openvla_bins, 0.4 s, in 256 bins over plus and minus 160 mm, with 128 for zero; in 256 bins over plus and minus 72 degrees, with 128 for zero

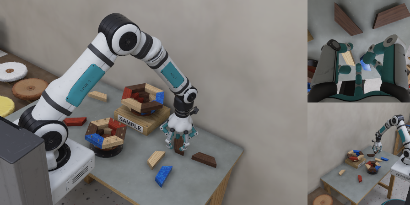R 98 165 1425, -9 81 58, -14 56 -82, 57, tips 0 -37 147, 26 -8 108, 21 30 147, -22 29 147, -25 -9 108. Base. Camera 1048, 8 -81 -58

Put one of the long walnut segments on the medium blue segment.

197 147 140 127 144 140 93 128 128 128 128 128 128 128 128 128 128 128 128 128 128 128 128 128 128
